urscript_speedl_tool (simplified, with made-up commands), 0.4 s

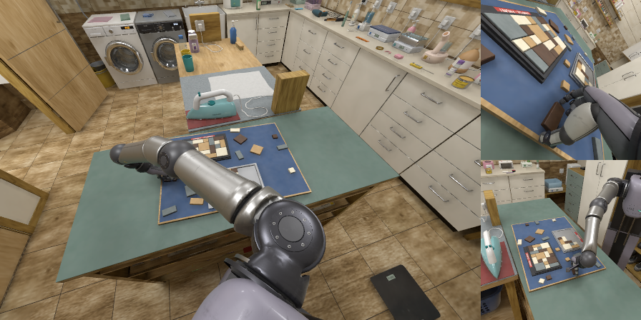R -294 609 378, 0 100 0, 100 0 6, 42, tips 12 2 104, 12 76 105, 6 37 62, -8 34 55. Base. Head -57 52. Camera 633, 0 79 61, 100 0 0

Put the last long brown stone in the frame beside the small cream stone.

speedl(in_tool([0.000, 0.000, 0.000, 0.00, 0.00, 0.00]), a=5)
rq_move(156)
set_thumb([0.001, 0.020, 0.000])
set_index([0.001, -0.021, 0.000])
set_middle([0.000, 0.000, 0.000])
set_ring([0.000, 0.000, 0.000])
set_base([0.000, 0.000, 0.000])
set_head([0.00, 0.00])
